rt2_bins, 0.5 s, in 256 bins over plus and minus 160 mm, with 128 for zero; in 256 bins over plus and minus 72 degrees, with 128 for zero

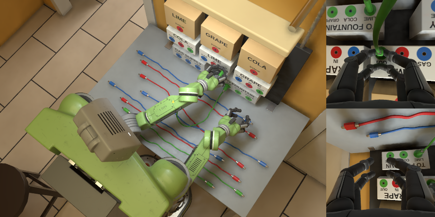R 531 -237 132, 82 -12 -56, 14 99 0, 28, tips 19 -22 147, 18 22 146, -18 22 147, -18 -22 147. L 635 -54 210, 88 -10 -47, 11 99 0, 10, tips 19 11 144, 18 -15 146, -18 -5 142, -18 4 142. Base. Camera -9 -361 1571, 24 28 -93, 60 -79 -9

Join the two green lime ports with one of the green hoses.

0 128 128 128 128 128 128 199 128 128 128 128 128 128 128 128 128 128 128 128 125 129 128 125 107 129 255 128 129 129 128 128 127 128 128 128 128 128 128 128 128 128
